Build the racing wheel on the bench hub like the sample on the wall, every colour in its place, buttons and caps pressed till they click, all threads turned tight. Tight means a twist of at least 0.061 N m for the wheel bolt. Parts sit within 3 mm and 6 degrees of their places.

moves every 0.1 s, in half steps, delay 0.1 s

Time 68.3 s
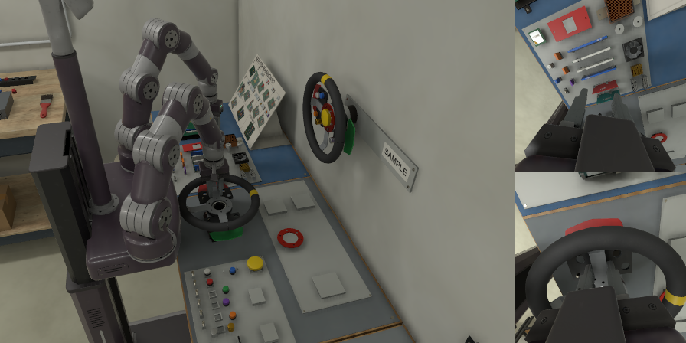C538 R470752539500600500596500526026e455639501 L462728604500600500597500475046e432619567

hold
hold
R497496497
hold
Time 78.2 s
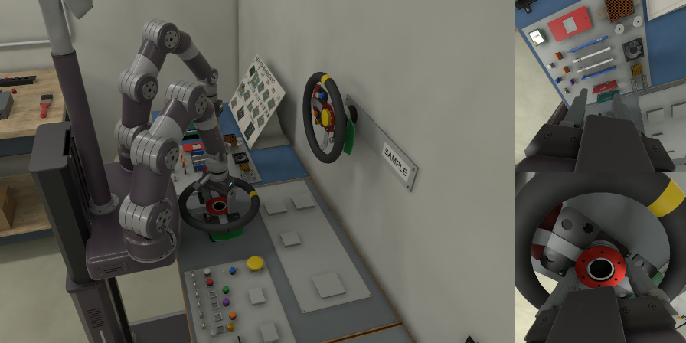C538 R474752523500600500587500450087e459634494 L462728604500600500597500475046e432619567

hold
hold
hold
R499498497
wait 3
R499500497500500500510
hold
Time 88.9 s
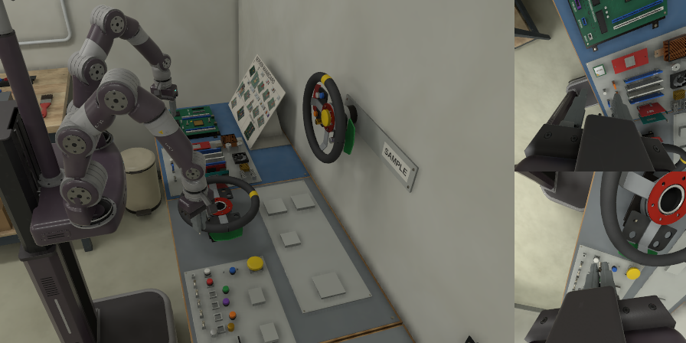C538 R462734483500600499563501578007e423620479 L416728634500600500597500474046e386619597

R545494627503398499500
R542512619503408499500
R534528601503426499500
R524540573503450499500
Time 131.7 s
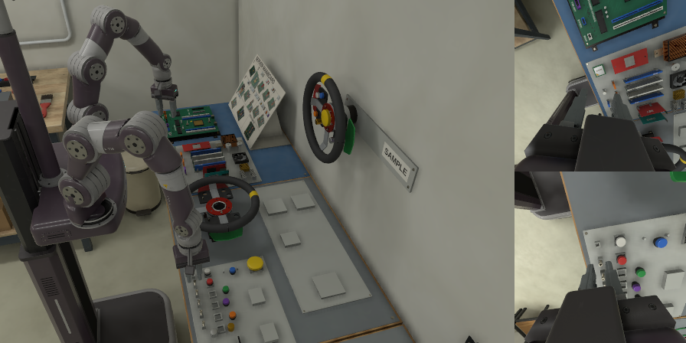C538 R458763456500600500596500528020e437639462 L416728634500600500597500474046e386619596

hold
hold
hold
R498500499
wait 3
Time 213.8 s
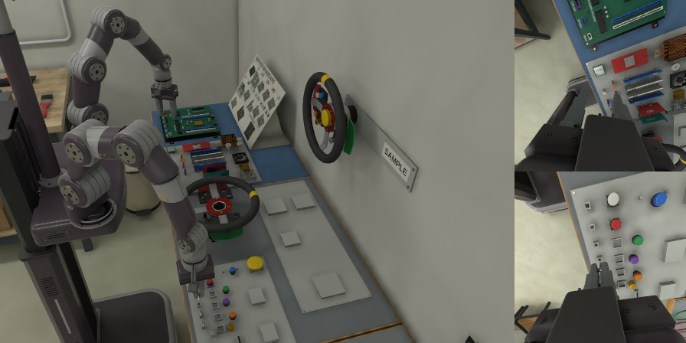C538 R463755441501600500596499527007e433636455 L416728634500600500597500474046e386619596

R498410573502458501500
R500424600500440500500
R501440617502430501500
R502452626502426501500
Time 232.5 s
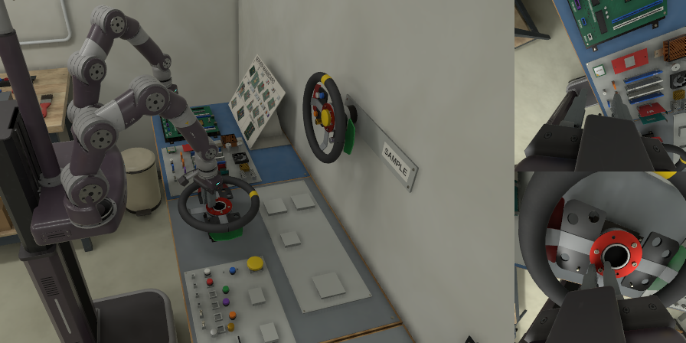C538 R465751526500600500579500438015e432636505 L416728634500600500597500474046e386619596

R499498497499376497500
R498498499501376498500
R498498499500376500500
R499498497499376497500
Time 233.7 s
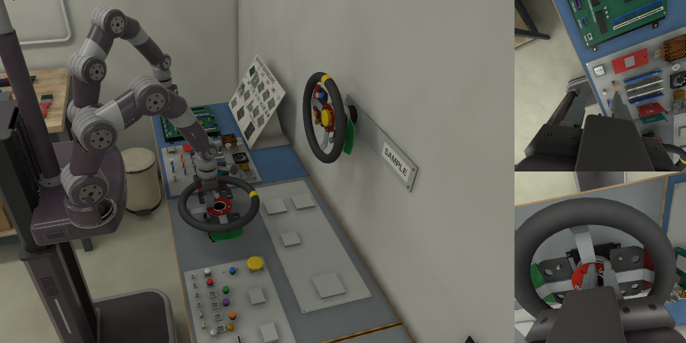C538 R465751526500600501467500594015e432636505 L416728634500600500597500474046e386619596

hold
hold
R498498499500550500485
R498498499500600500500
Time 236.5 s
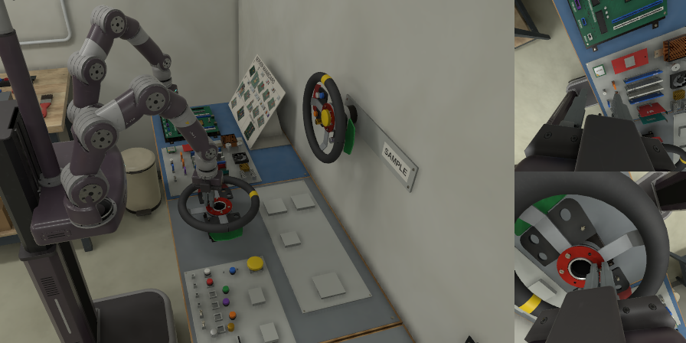C538 R465751526500600500406500534007e433636505 L416728634500600500597500474046e386619596

R499498497500574500500
R499498497500530500500
hold
hold
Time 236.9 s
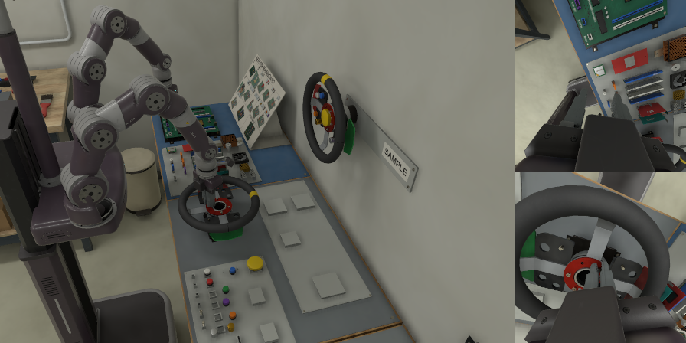C538 R465751526500600500429500571007e432636505 L416728634500600500597500474046e386619596

R499498497500450500510
R499498497500400500508
R499498497501378498500
R499498497501376498500
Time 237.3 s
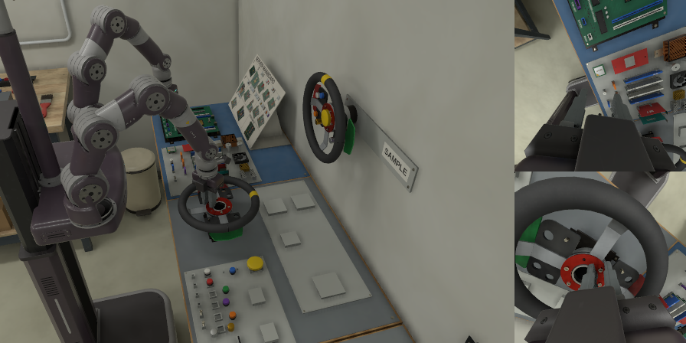C538 R465751526500600500410500543017e433636505 L416728634500600500597500474046e386619596

R496498498499376497500
R498498499498376499500
R499500497500376500500
R499500497500376500500
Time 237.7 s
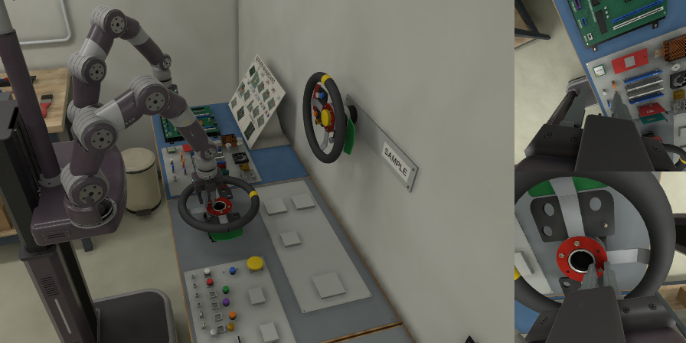C538 R465751526500600500410500456015e432636505 L416728634500600500597500474046e386619596

R499498497501376498500
R498498499501376498500
R499498497501376498500
R499498497498376499500
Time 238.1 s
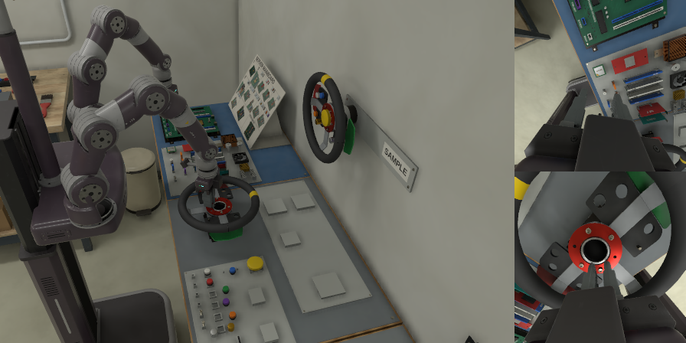C538 R465751526500600501478501402015e432636505 L416728634500600500597500474046e386619596

R499498497498376499500
R498500499501376498500
R497500497501376498500
R497498497499376497500
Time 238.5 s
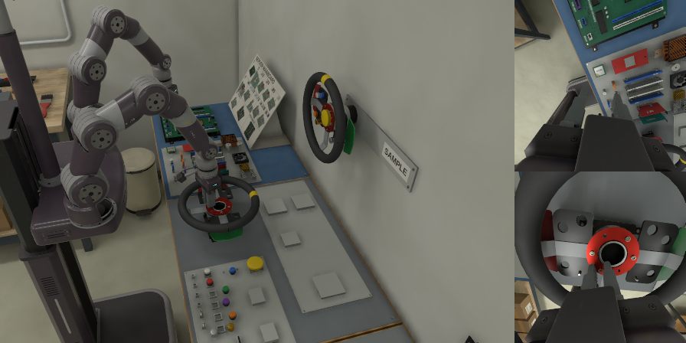C538 R465751526500600501563500422015e432636505 L416728634500600500597500474046e386619596

R499498497499376497500
R499498497500376500500
R499498497500376500500
R498500499499376497500
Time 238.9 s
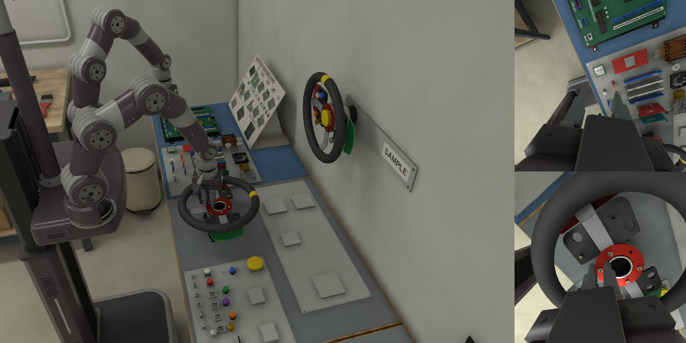C538 R465751526500600500599500512015e432636505 L416728634500600500597500474046e386619596

R498500499499376497500
R499498497501376498500
R499498497501376498500
R499498497501376498500
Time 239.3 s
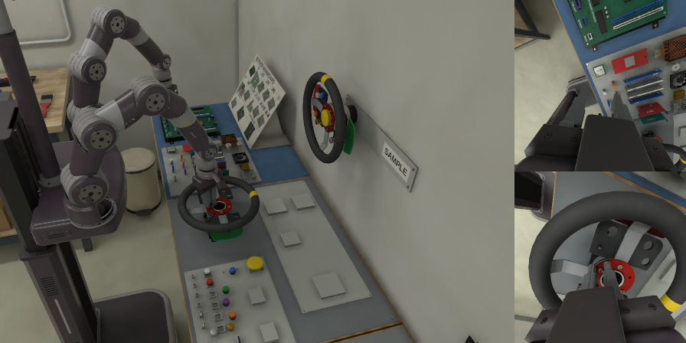C538 R465751526500600500562500579015e432636505 L416728634500600500597500474046e386619596

R499498497499376497500
R499498497499384497500
R498498499500426500500
R498498499500472500500
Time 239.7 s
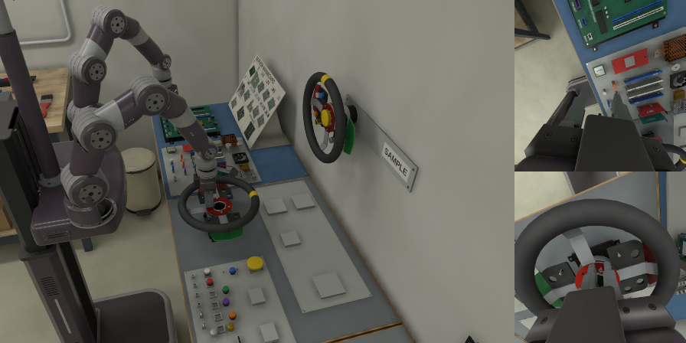C538 R465751526501600500479500598015e432636505 L416728634500600500597500474046e386619596

hold
hold
R499500497502550501485
R499500497502600501500
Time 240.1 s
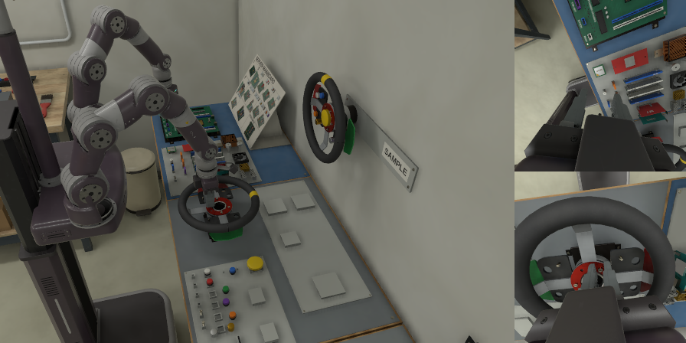C538 R465751526500600500470500595011e432636505 L416728634500600500597500474046e386619596

R499500497501622503500
R499500497499624502500
R499498497499624502500
R499498497500624500500
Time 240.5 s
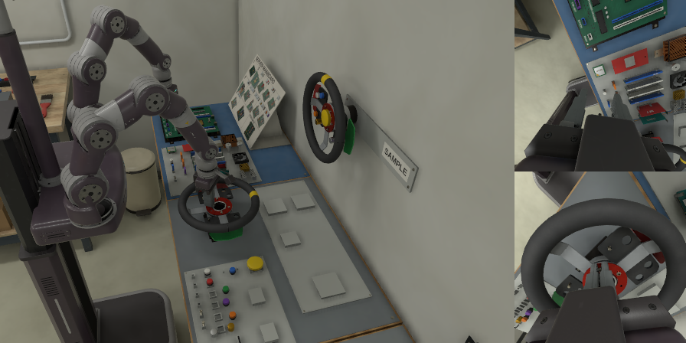C538 R465751526500600500554500584007e432636505 L416728634500600500597500474046e386619596

R499498497502624501500
R499498497502624501500
R499498497501624503500
R499498497499624502500
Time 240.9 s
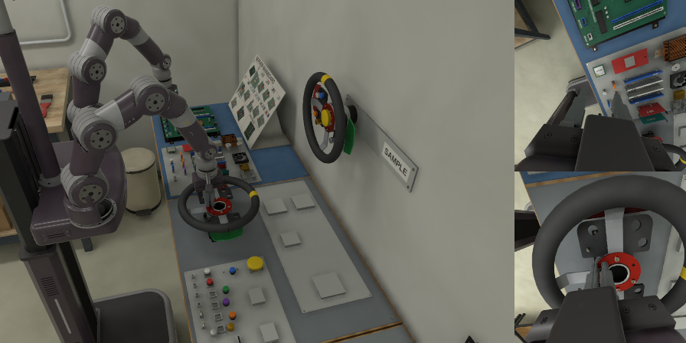C538 R465751526500600501599499511007e432636505 L416728634500600500597500474046e386619596

R499498497499624502500
R499498497502624501500
R499498497502624501500
R499498497502624501500
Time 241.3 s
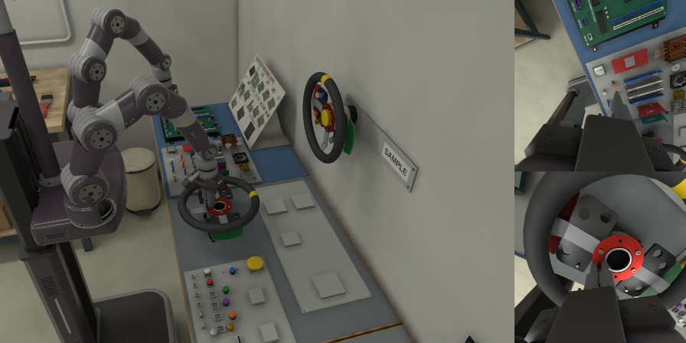C538 R465751526500600500578500437007e432636505 L416728634500600500597500474046e386619596

R499498497501624503500
R499498497501624503500
R499498497499624502500
R499498497500624500500
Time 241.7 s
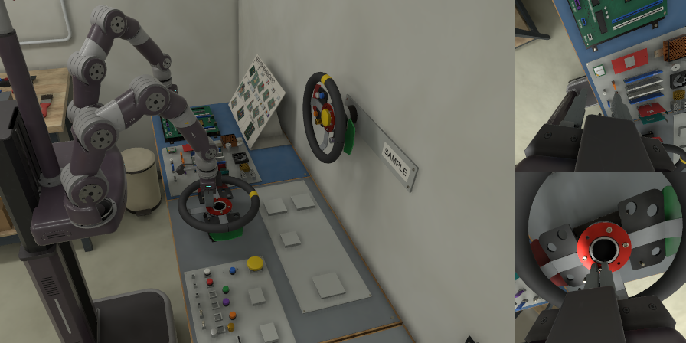C538 R465751526500600500488500401007e433636505 L416728634500600500597500474046e386619596

R499498497500622500500
R499498497502622501500
R499498497502624501500
R499498497502624501500
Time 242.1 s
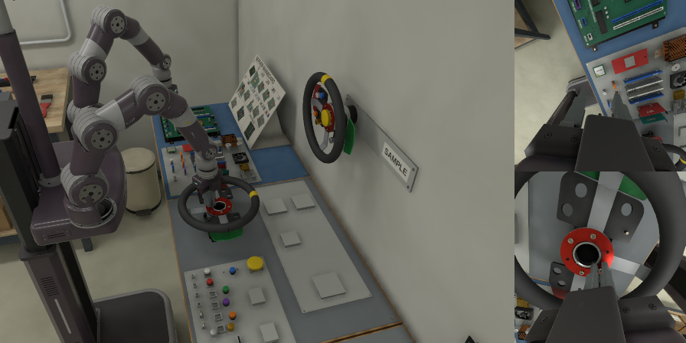C538 R465751526500600500415500447007e433636505 L416728634500600500597500474046e386619596

R499498497500624500500
R499498497499624502500
R499498497501624503500
R499498497502616501500
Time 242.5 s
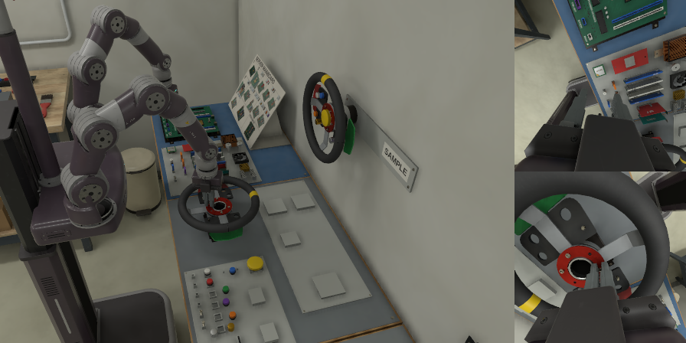C538 R465751526500600500406500533007e433636505 L416728634500600500597500474046e386619596

R499498497500574500500
R499498497500528500500
hold
R499498497500500500500
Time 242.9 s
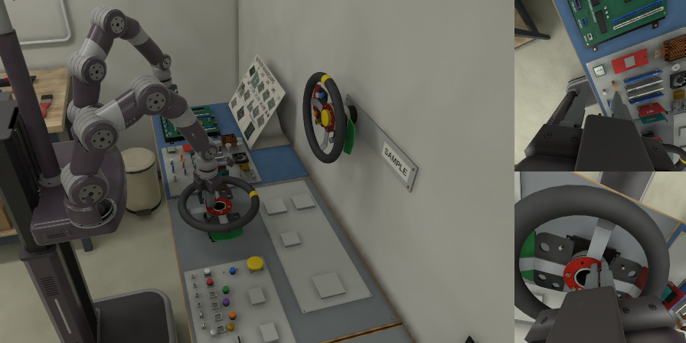C538 R465751526500600500429500570007e433636505 L416728634500600500597500474046e386619596

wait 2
R499498497500450500510
R499498497501400498508
R497498497501378498500
R497498497499378497500
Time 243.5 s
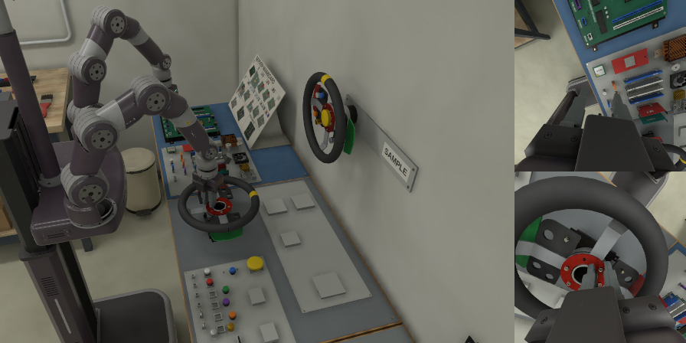C538 R465751526500600501405500532015e432636505 L416728634500600500597500474046e386619596

R498498499499376497500
R498500499500376500500
R499500497500376500500
R499498497501376498500
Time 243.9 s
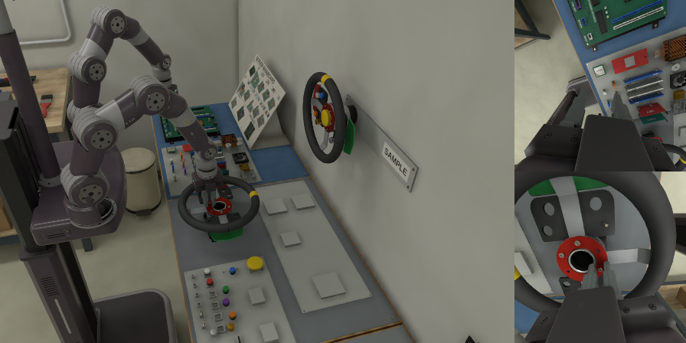C538 R465751526500600500410500456015e432636505 L416728634500600500597500474046e386619596

R499498497501376498500
R499498497499376497500
R499498497498376499500
R498498499500376500500
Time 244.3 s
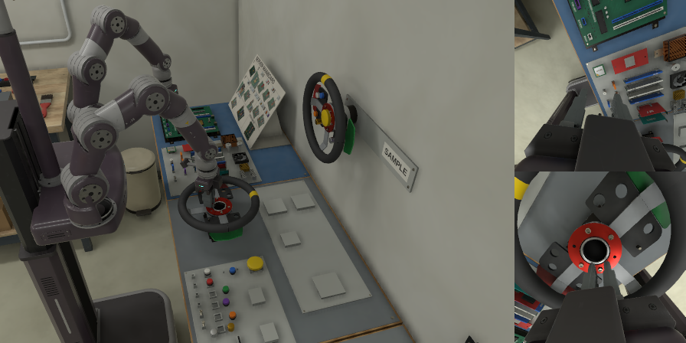C538 R465751526501600500490500401015e432636505 L416728634500600500597500474046e386619596

R498500499500376500500
R499500497501376498500
R499498497501376498500
R499498497499376497500
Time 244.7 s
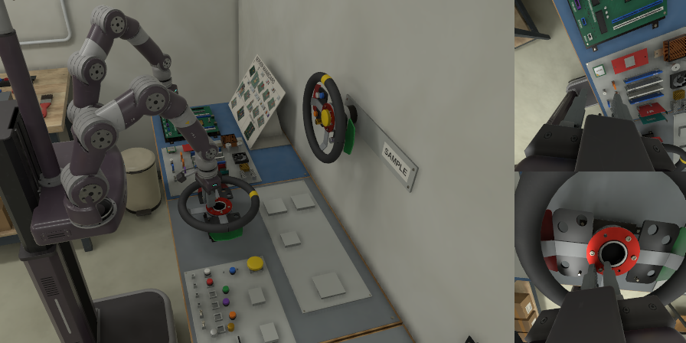C538 R465751526500600501571501430015e432636505 L416728634500600500597500474046e386619596

R499498497499376497500
R497500497499376497500
R497500497500376500500
R499498497500376500500
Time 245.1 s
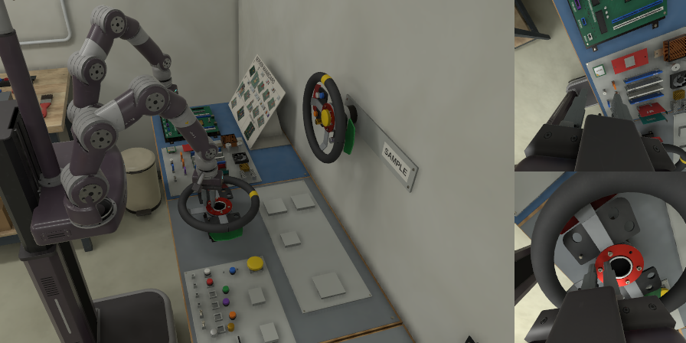C538 R465751526500600500599500512015e432636505 L416728634500600500597500474046e386619596

R500498500501376498500
R498498499501376498500
R497498497499376497500
R499498497499376497500
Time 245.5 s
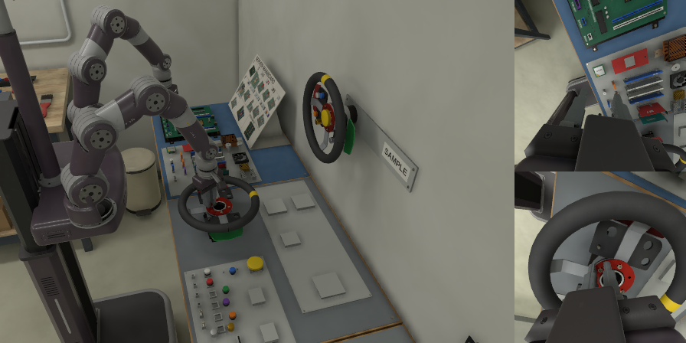C538 R465751526500600500553500585015e432636505 L416728634500600500597500474046e386619596

R499498497501376498500
R499498497501386498500
R499500497501426498500
hold
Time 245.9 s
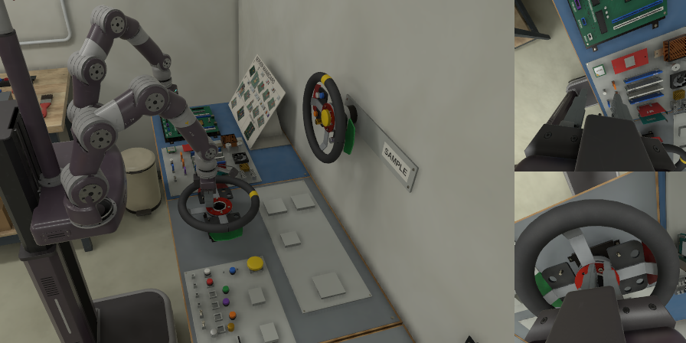C538 R465751526500600500479500598015e432636505 L416728634500600500597500474046e386619596

R498498499500496500500
hold
R499498497500508500485
R499498497500546500500
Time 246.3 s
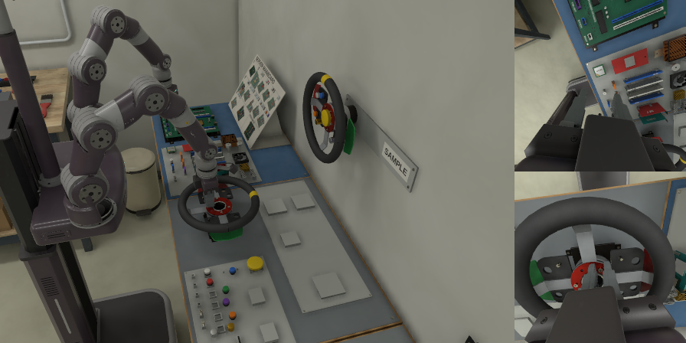C538 R465751526500600500467500595014e432636505 L416728634500600500597500474046e386619596

R499498497502588501500
R499498497501610503500
R499498497501616503500
R499498497499616502500
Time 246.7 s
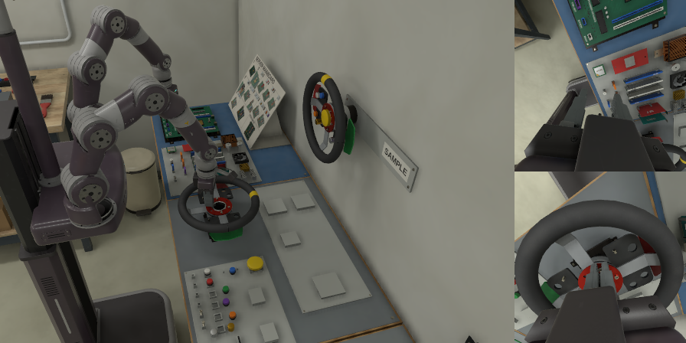C538 R465751526500600501529500596007e432636505 L416728634500600500597500474046e386619596

R499498497500614500500
R499498497500614500500
R499498497499616502500
R499498497501616503500
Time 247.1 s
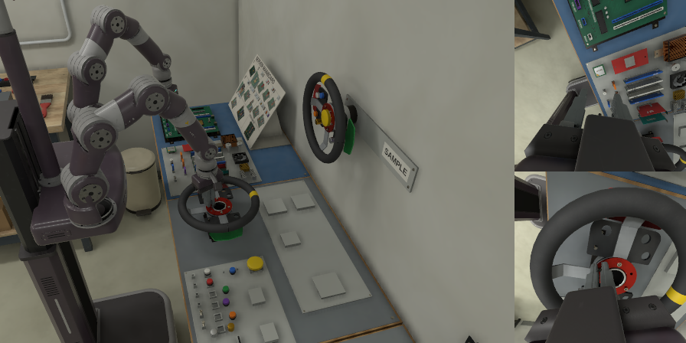C538 R465751526501600500590499543007e432636505 L416728634500600500597500474046e386619596

R499498497502614501500
R499498497500614500500
R497498497499614502500
R497498497501616503500
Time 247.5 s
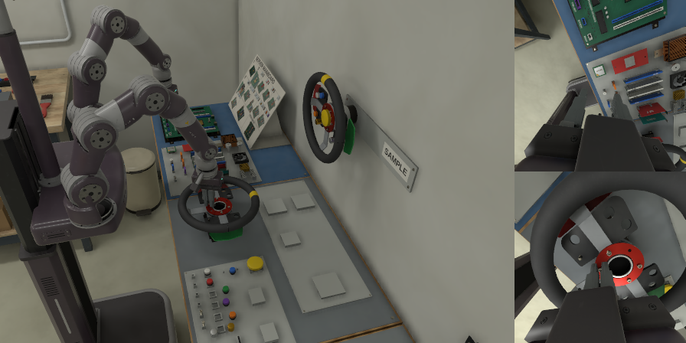C538 R465751526501600500593499462007e432636505 L416728634500600500597500474046e386619596

R497498497502616501500
R497498497502614501500
R499498497501614503500
R501498498501616503500
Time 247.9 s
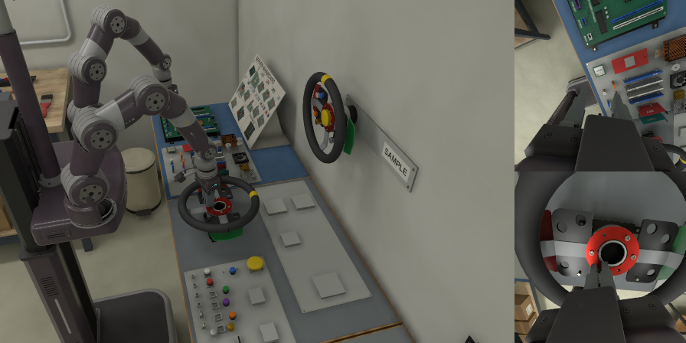C538 R465751526500600500535500406007e432636505 L416728634500600500597500474046e386619596

R501498498500610500500
R501498498500584500500
R499498497500558500500
R499498497500542500500
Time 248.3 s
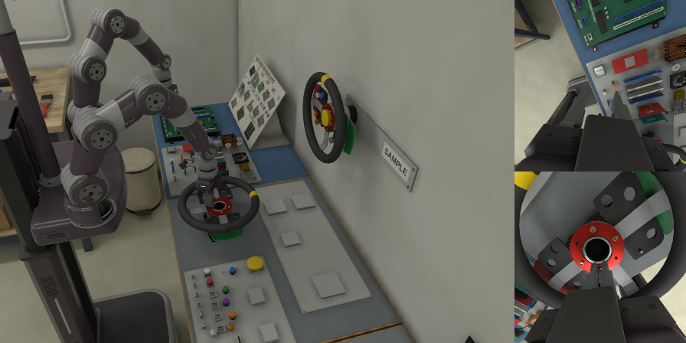C538 R465751526500600500467500406007e432636505 L416728634500600500597500474046e386619596

R499498497500538500500
R499498497502538501500
R499498497502544501500
R499498497500568500500
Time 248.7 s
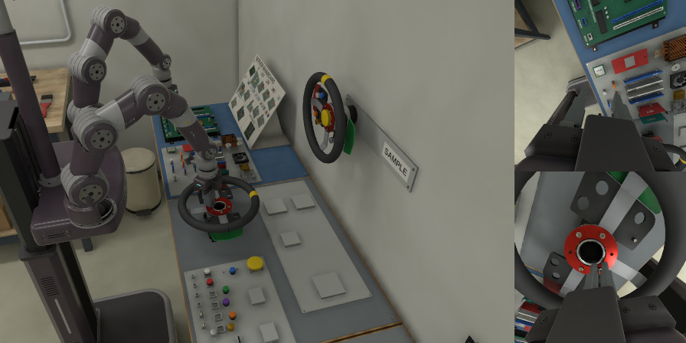C538 R465751526500600500445500417007e433636505 L416728634500600500597500474046e386619596

R499498497500596500500
R496498498500612500500
R498498499500616500500
R499498497500480500500
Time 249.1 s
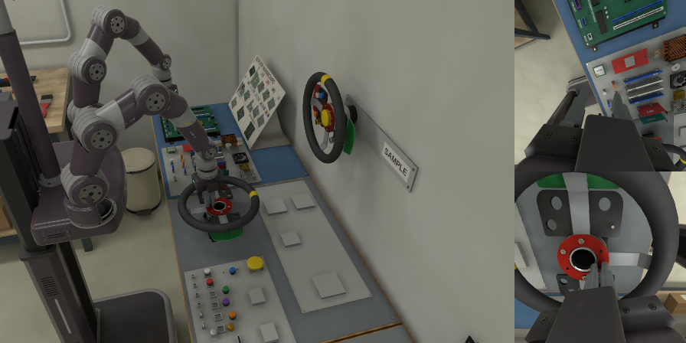C538 R465751526500600500403500475008e432636505 L416728634500600500597500474046e386619596

hold
hold
hold
hold
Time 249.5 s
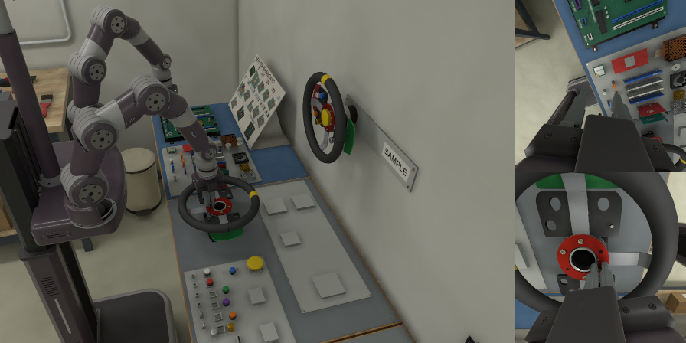C538 R465751526500600500410500457007e432636505 L416728634500600500597500474046e386619596

R499498497500502500513
hold
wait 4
R499496497
R499488497500498500500
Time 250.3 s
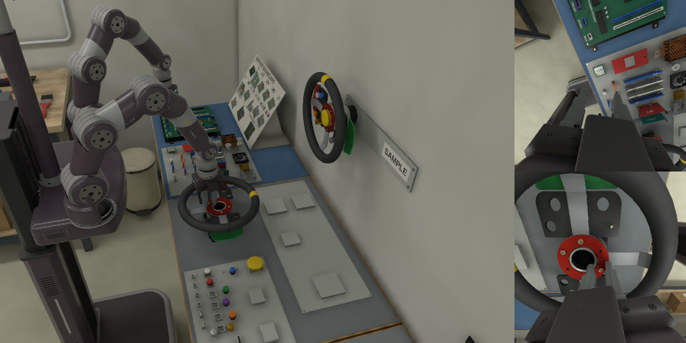C538 R465751526500600500410500457020e432636505 L416728634500600500597500474046e386619596

R498476495500494500500
R497458481500476500500
R498444462501452498500
R498446430500424500500
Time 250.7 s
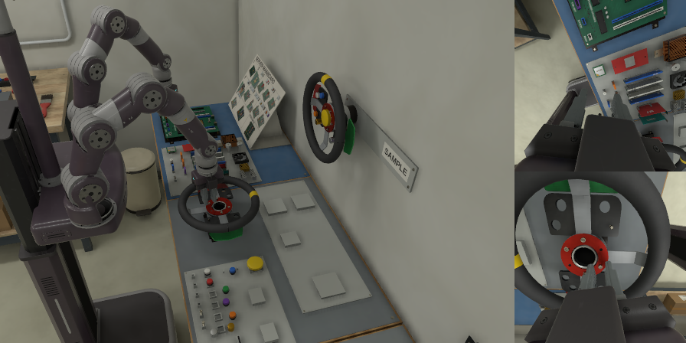C538 R465745523500600500415500447020e429631500 L416728634500600499597500474046e386619596

R499458402500404500500
R499476381498394499500
R500492368498390499500
R501502362498390499500
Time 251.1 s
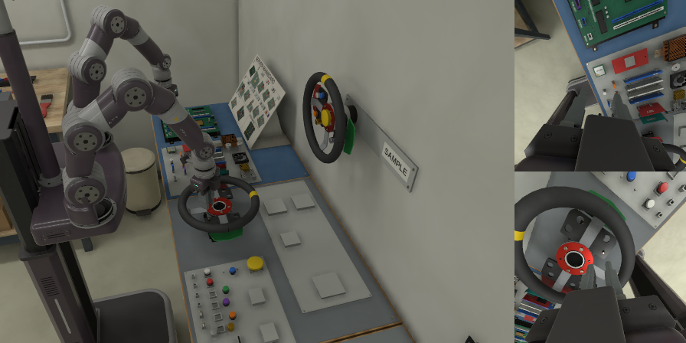C538 R465738503501600501468501405020e425625487 L416728634500600499597500474046e386619597

R501506362496390498500
R498514363496390498500
R497522365496390498500
R496534367496390498500
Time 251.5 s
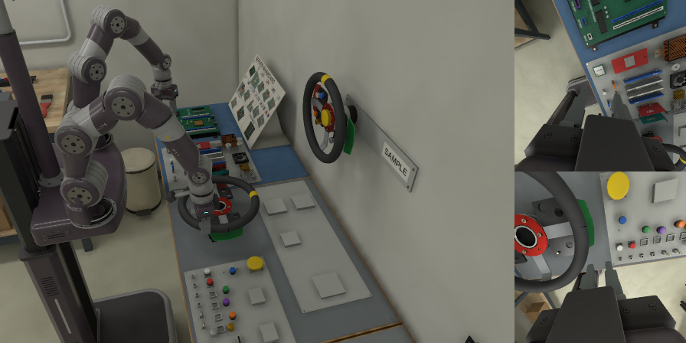C538 R465740475500600502546502411020e427626474 L416728634500600499597500474046e386619597

R498542367494390498500
R498546369496390498500
R497548371496392498500
R496550384496402498500
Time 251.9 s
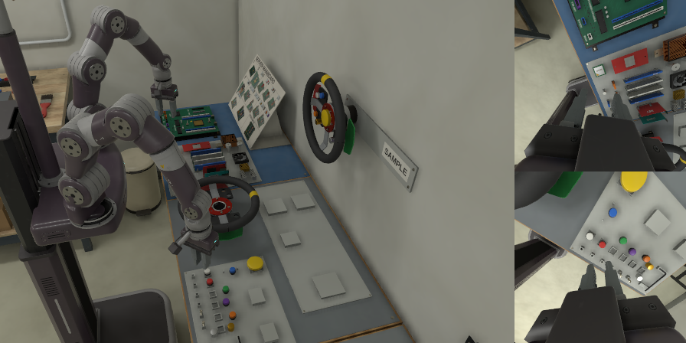C538 R465748449499600502595501470020e432633458 L416728634500600500597500474046e386619597

R496554403496418498500
R497552434496442498500
R497546460496466498500
R497532481496484498500
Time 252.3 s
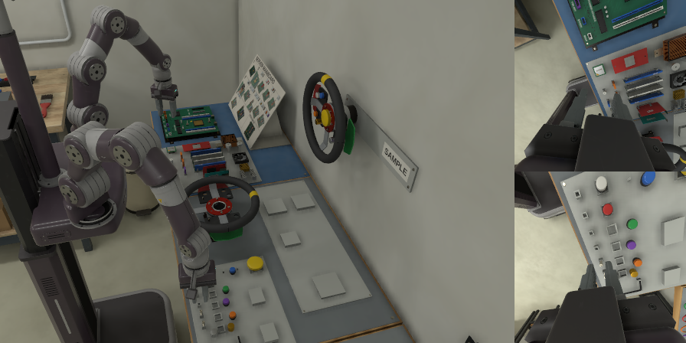C538 R464759432499600501598500521020e436642448 L416728634500600500597500474046e386619596

R499518493
R498508499
hold
hold
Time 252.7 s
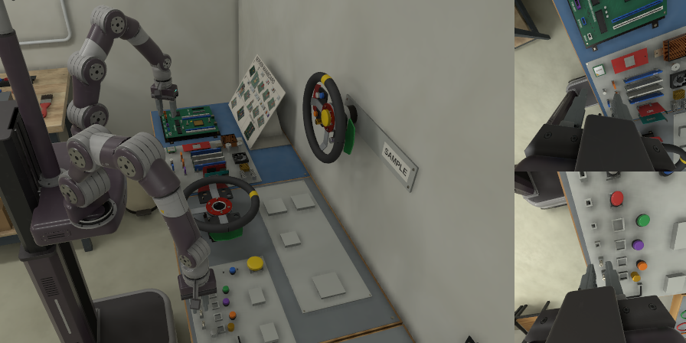C538 R465763430500600500597500525020e438644447 L416728634500600500597500474046e386619596

hold
hold
hold
hold
R497498501
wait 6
R499502502
R501508503501500498500
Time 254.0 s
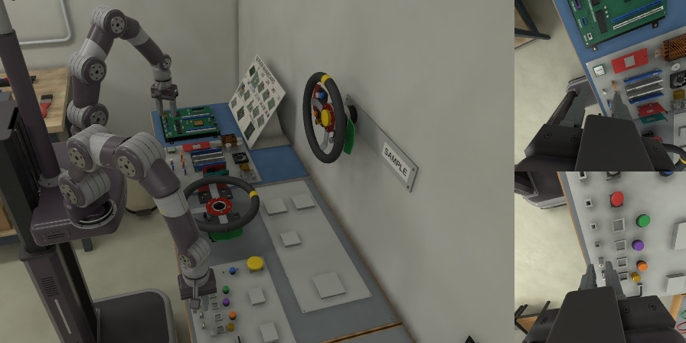C538 R464763431500600500597500525020e438644447 L416728634500600500597500474046e386619596

R502514501
R498518499
R498514499
R500508500
